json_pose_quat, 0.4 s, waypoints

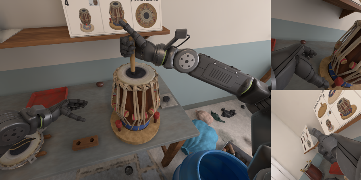R 449 -41 1165, -24 97 10, 97 22 14, 0, tips 56 79 67, 19 37 50, 5 34 45, -10 33 47, -25 40 51. L 452 112 918, -4 -81 -58, -100 0 6, 76, tips 13 5 104, 17 -83 106, 3 -83 105, -11 -84 102, -23 -84 88. Base. Head -14 43. Camera 133 -20 1290, 71 -18 -68, -24 -97 0
{"right": {"position": [0.449, -0.041, 1.165], "rotation": [0.549, -0.378, -0.556, -0.496], "gripper": 0.000, "thumb": [0.056, 0.079, 0.067], "index": [0.019, 0.037, 0.050], "middle": [0.005, 0.034, 0.045], "ring": [-0.010, 0.033, 0.047], "little": [-0.025, 0.040, 0.051]}, "left": {"position": [0.452, 0.112, 0.918], "rotation": [0.341, 0.639, -0.620, 0.302], "gripper": 0.076, "thumb": [0.013, 0.005, 0.104], "index": [0.017, -0.083, 0.106], "middle": [0.003, -0.083, 0.105], "ring": [-0.011, -0.084, 0.102], "little": [-0.023, -0.084, 0.088]}, "base": [0.000, 0.000, 0.000], "head": [-0.245, 0.748]}

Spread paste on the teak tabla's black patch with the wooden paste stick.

{"right": {"position": [0.439, -0.065, 1.164], "rotation": [0.552, -0.378, -0.554, -0.496], "thumb": [0.054, 0.080, 0.067], "index": [0.019, 0.038, 0.048], "middle": [0.005, 0.037, 0.044], "ring": [-0.010, 0.035, 0.045]}, "left": {"rotation": [0.340, 0.639, -0.620, 0.302], "index": [0.018, -0.084, 0.106]}}
